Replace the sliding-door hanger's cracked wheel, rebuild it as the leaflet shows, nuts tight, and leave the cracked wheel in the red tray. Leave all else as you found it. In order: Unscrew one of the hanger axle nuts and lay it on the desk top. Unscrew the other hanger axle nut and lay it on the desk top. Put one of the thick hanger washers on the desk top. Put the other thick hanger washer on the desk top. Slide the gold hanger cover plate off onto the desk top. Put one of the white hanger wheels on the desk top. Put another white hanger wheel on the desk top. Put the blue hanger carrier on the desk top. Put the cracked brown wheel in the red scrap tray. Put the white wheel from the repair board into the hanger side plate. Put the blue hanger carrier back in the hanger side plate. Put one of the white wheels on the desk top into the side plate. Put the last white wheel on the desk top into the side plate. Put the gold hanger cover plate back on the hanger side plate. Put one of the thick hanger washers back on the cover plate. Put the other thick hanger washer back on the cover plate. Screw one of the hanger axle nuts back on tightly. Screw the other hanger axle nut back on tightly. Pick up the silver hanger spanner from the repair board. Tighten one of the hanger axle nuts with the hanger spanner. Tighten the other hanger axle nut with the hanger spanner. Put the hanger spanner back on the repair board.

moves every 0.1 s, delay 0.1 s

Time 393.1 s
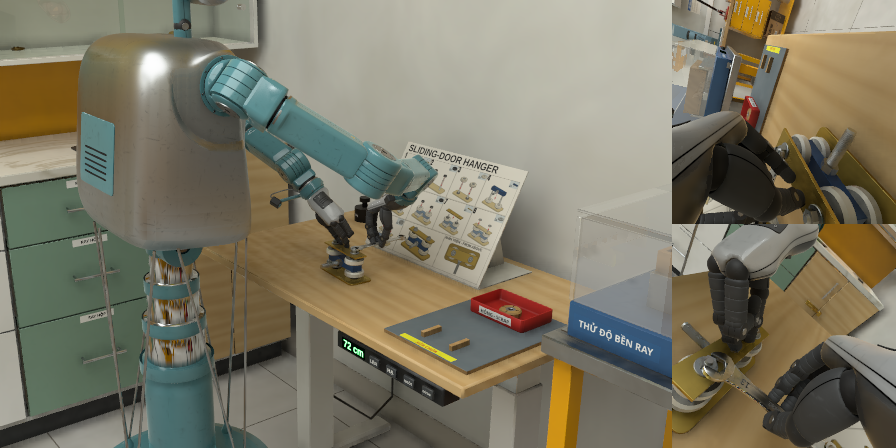C518 R526671734494600501439496579008t515535624i522558625m503559625e519606654 L505671731540589524446502584002t514466625i516442626m507456574e429608793

Lt505496500i500501500
Lt505496499
hold
R502501499499500500500 Lt506496499
hold
Li501501499
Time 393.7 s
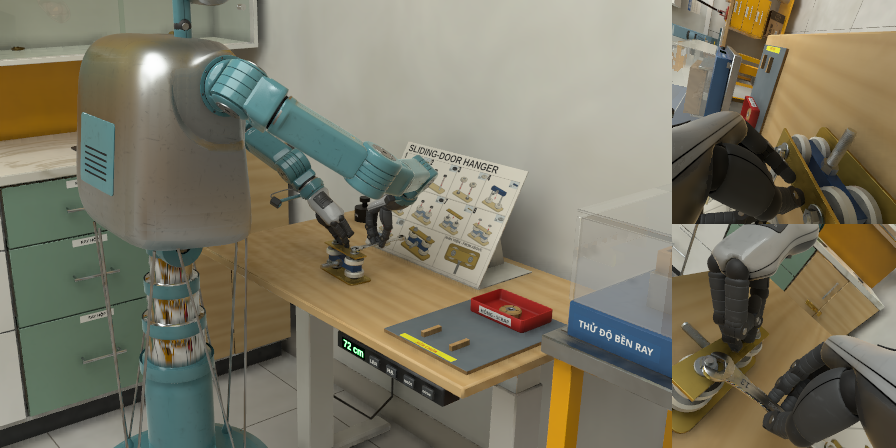C518 R526671734494600500439496579008t515535624i522558625m503559625e519606654 L505671731540589524446502584001t514465625i516442626m507456574e429608793

Li500502499
hold
Lt506497499
Lt507497499
hold
R499500499500500499500
R498500497500500498500
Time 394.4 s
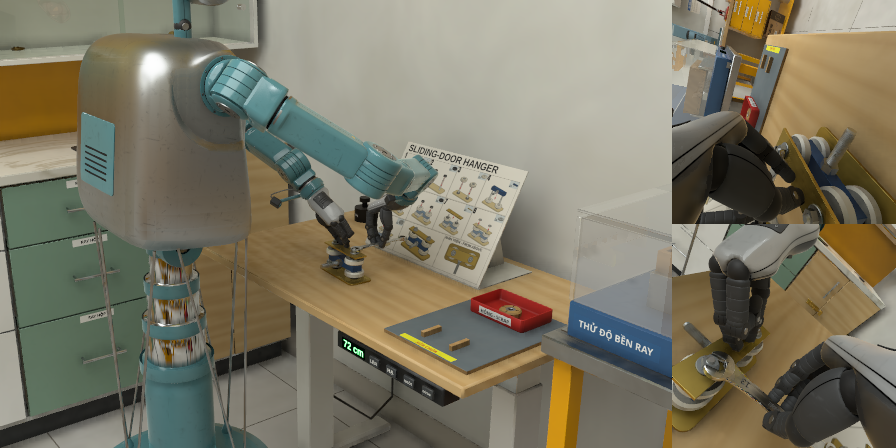C518 R526671734494600500439497579008t515535624i522558625m503558625e519606654 L505671731540589524446502584001t514465624i516441625m507456574e429608793

R498501497 Li500503500
R500501497500502500500 Li501504500
R504501493500510500500 Lt508496500
R507501489500519500500 L497518506501499503500
